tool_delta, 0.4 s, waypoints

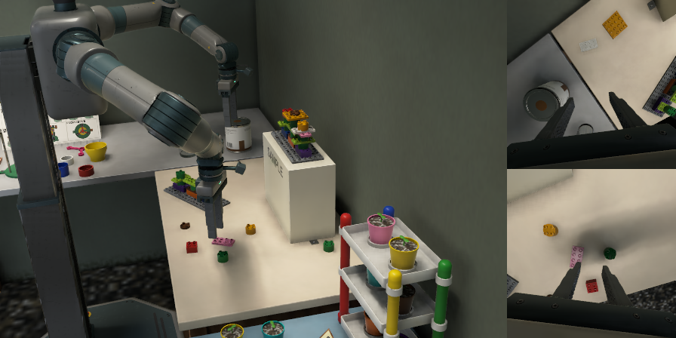R -150 839 1459, 0 100 0, -26 0 -97, 48. L -121 733 2105, 0 100 0, -22 0 -98, 80. Base. Camera 911, -2 41 91, 100 5 0

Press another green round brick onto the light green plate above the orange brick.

R533548522500501492500 L500500500 B500500500
